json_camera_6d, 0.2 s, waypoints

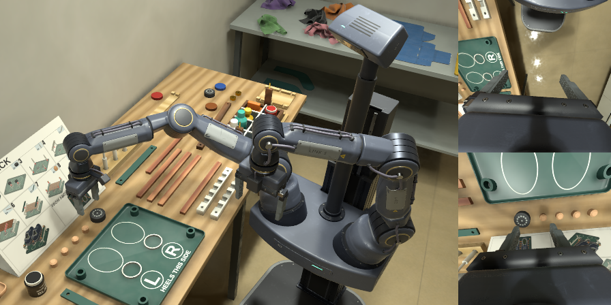R -438 159 1474, -5 78 63, -41 55 -72, 63. L 75 131 1203, -5 78 63, 81 40 -43, 110. Base. Camera 1175, 5 -78 -63
{"right": {"position": [-0.438, 0.159, 1.474], "rotation": [0.908, 0.298, -0.293, -0.415, 0.555, -0.721], "gripper": 0.063}, "left": {"position": [0.075, 0.131, 1.203], "rotation": [0.586, -0.488, 0.647, 0.809, 0.399, -0.432], "gripper": 0.110}, "base": [0.000, 0.000, 0.000]}

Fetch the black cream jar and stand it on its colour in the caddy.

{"right": {"position": [-0.438, 0.160, 1.473], "rotation": [0.908, 0.298, -0.293, -0.415, 0.555, -0.721], "gripper": 0.063}, "left": {"position": [0.075, 0.132, 1.202], "rotation": [0.586, -0.488, 0.647, 0.809, 0.400, -0.431], "gripper": 0.110}, "base": [0.060, 0.014, 0.000]}
